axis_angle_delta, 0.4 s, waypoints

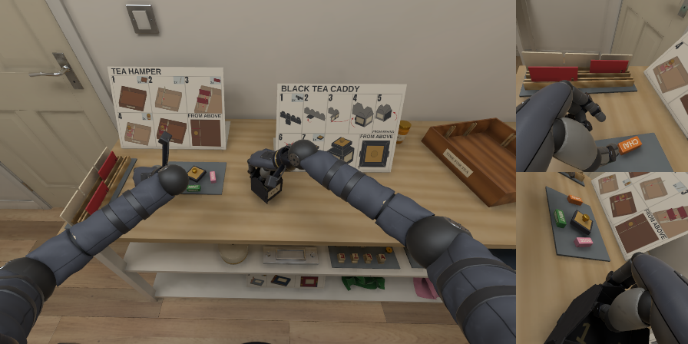R 614 79 68, 10 12 -99, 49 86 16, 0, tips 15 42 123, 20 53 125, 4 51 125, -13 49 121, -28 50 110. L 579 389 92, 69 15 -71, 21 -98 0, 20, tips 15 -23 125, 15 -72 126, 6 -44 74, -10 -40 66, -21 -39 60. Camera 129 11 641, 67 9 -74, 13 -99 0

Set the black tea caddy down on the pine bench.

right position: 0.0 0.0 -2.1; thumb: -0.1 1.1 -0.4; index: 0.0 -1.1 -0.4; middle: 0.0 -0.3 -0.1; ring: 0.1 -0.2 -0.1; little: 0.0 0.1 0.0
left position: 2.5 0.3 -3.8; rotation: 0.00 0.00 1.00 4.7; gripper: 1.8; thumb: 0.0 -0.1 0.0; index: 0.0 0.0 0.0; middle: 0.0 0.0 0.0; ring: 0.0 0.0 0.0; little: 0.0 0.0 0.0
